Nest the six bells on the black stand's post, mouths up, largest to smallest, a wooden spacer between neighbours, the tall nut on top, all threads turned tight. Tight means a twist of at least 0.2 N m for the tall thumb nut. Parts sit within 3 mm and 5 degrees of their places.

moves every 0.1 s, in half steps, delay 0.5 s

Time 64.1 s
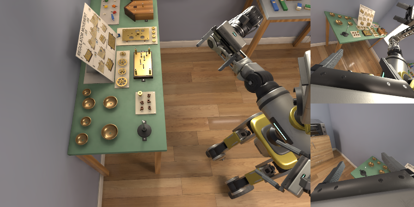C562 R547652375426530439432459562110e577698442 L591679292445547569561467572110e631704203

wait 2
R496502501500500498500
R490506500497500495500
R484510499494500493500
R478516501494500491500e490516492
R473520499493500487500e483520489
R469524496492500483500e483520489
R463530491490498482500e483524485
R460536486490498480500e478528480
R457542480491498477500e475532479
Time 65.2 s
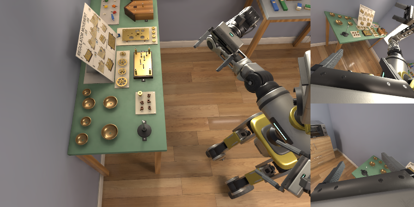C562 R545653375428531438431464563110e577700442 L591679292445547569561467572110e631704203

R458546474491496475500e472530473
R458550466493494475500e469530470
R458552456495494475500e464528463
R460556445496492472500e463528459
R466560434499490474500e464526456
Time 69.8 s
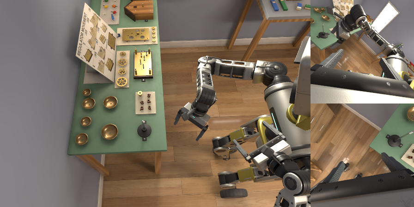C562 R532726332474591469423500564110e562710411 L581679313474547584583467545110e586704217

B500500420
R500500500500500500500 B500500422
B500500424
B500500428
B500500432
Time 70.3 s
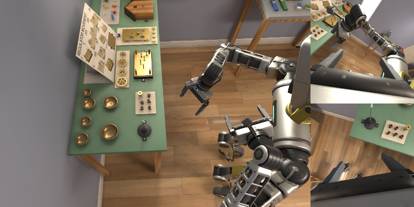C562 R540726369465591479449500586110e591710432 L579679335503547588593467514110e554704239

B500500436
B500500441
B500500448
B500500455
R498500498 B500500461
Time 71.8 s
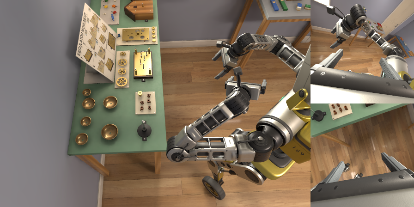C562 R577726419459591501504500600110e658710444 L593679369550547572586467462110e519704305

B545500500
B551500500
B556500500
B561500500
B564500500
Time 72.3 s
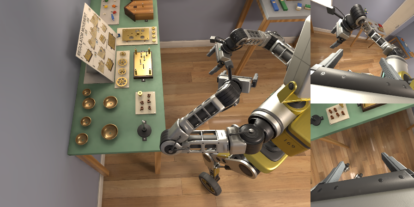C562 R569726428459591502503500600110e651710451 L585679378550547573586467462110e513704313

B567500500
B569500500
B569500500
B569500500
B568500500
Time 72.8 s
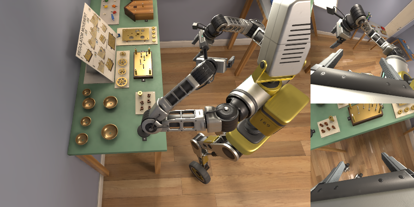C562 R550726451459591502503500600110e633710474 L565679401550547573586467462110e494704335

B565500500
B562500500
B558500500
B554500500
B548500501
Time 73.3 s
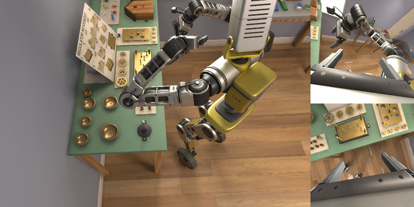C562 R525726481459591501503500600110e608710503 L541679431550547573586467462110e470704365

B542500501
B535500500
B528500499
B520500500
B512500500
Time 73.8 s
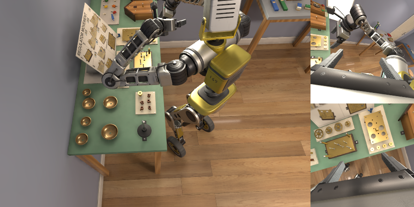C562 R504727506459591501503500600110e587710529 L520679456550547573586467462110e448704391

B504500501
B500500504
B499500509
B500500516
B501500523
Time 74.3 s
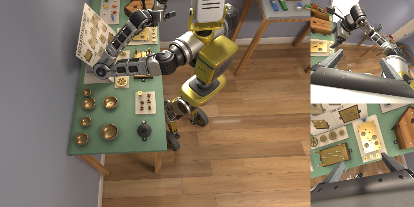C562 R495727518459591501503500600110e575710543 L510679468550547573586467462110e437704405

R498500500500498500500 B501500529
B500500535
R500500498 B500500540
R500500498 B500500546
L498500500 B500500551
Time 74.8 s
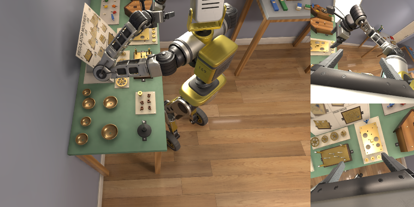C562 R491726516459591500500500600110e571710544 L508679467547547574588467465110e437704402

B500500556
B500500561
B500500565
B500500569
B500500573
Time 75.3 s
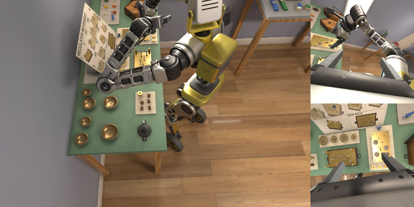C562 R478727504460591493483500599110e555710545 L503679459535547581592467479110e442704385

R499500497 B500500576
B500500578
B500500579
B500500581
B500500583
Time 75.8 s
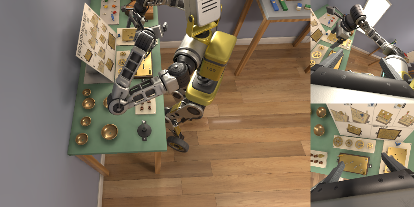C562 R462727482463591484460500591110e527710540 L498679443514547587594467502110e456704358

L501500499 B500500583
B500500583
B500500583
B500500582
B500500580
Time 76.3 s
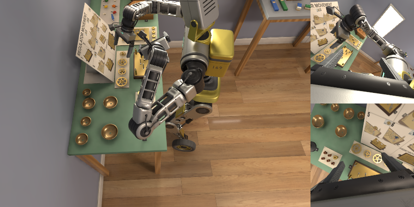C562 R451727449470591473434500575110e496710525 L496679424487547587589467531110e483704330

B500500578
B500500576
B500500574
B500500571
B500500566
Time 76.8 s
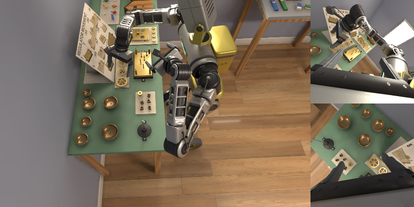C562 R451727413480591465413500550110e469710499 L502679403460547579575467557110e519704310

B500500562
R498500502 B500500558
B500500553
B500500548
B500500542
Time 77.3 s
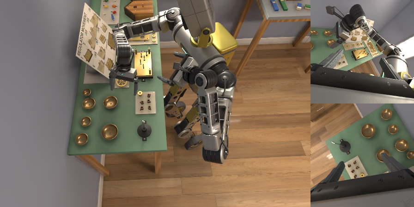C562 R460727383490591461403500524110e453710470 L512679388440547564555467576110e555704303

B500500536
L498500502 B500500531
B500500525
B500500519
R500500502 B500500512
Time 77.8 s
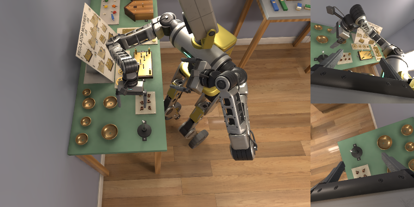C562 R471727363499591459400500503110e447710446 L521679379428547551538467586110e582704305

B500500505
hold
hold
hold
hold
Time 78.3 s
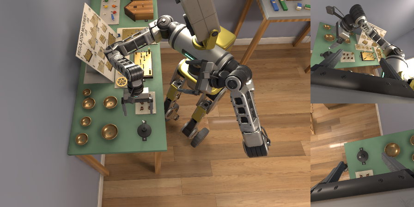C562 R478727355503591459400500493110e446710433 L526679375423547543530467589110e596704308

E506512
E520537
E535564
E543579
E539572
E525547
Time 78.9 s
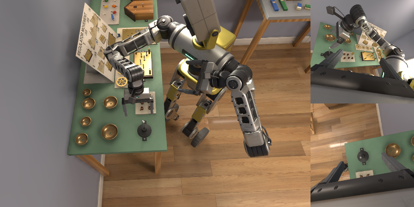C562 R479727355503591459400500493110e446711432 L527679375423547543529467590110e597704308

hold
hold
hold
hold
hold
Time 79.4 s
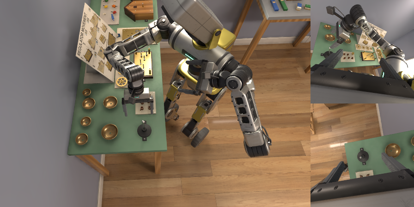C562 R479727355503591459400500493110e446711432 L527679375423547543529467590110e597704308

hold
R481516499500508500500
R459536494500518500500
R438554492500526500500
R425566493497532501500
R419572492497536501500
R417572491500536500500
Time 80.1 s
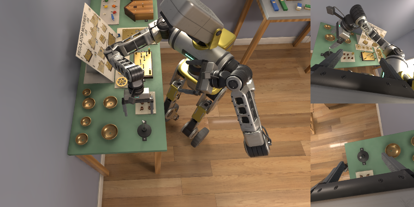C562 R479727355503591459400500493110e446711432 L527679375423547543529467590110e597704308

R419572492500536500500
R419572492497536501500
R421572491497536501500
R425566493499534502500
R442550493499526502500
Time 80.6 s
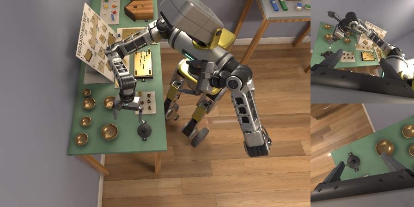C562 R462742352492591459402500518110e445717439 L527679375423547543529467590110e597704308

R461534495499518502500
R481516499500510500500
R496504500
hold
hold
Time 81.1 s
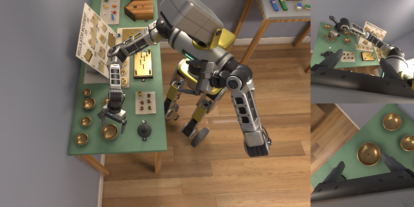C562 R439761350479591464413500550110e447723441 L527679375423547543529467590110e597704308

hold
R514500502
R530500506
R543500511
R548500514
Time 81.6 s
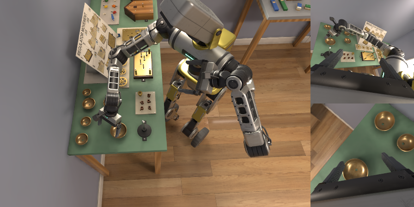C562 R434766350476591466418500557110e448724440 L527679375423547543529467590110e597704308

R540500512
R527500507
R514502504
hold
R500500500
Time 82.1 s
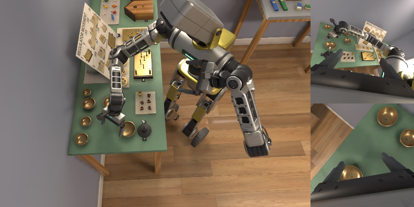C562 R440766351476591465418500557110e448726441 L527679375423547543529467590110e597704308

hold
R502498501500498500500
R509500499500486500500
R518500499500476500500
R522500500500470500500
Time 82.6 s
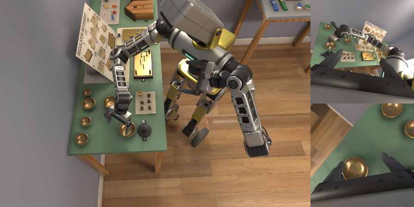C562 R447766353476591466418500557110e449727442 L527679375423547543529467590110e597704308

R522500500500468500500
R522500500501468498500
R522500498501470498500
R522500498500470500500
R523500501500468500500
R522500500500470500500
